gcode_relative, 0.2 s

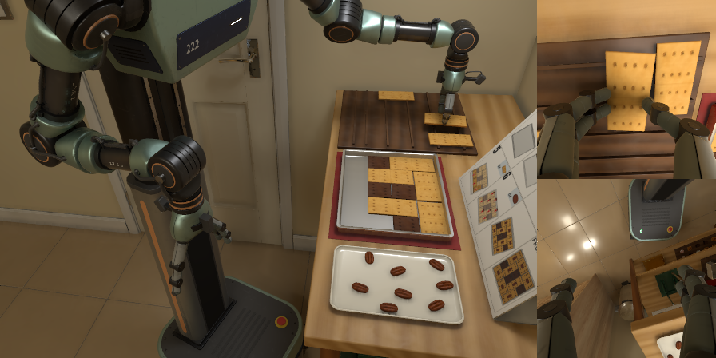R 203 -239 98, 0 0 -100, 0 100 0, 126, tips 0 -75 146, 12 74 147, -12 74 147. L 483 575 61, 0 0 -100, 24 -97 0, 39, tips 0 28 146, 12 -28 146, -12 -28 146. Base. Camera 630 -623 728, -43 65 -62, 86 51 -6

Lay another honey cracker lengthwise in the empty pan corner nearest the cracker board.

T2 G91 G1 X-14.2 Y-26.6 Z5.2 A0.2 B-0.1 C-8.1 S24.1
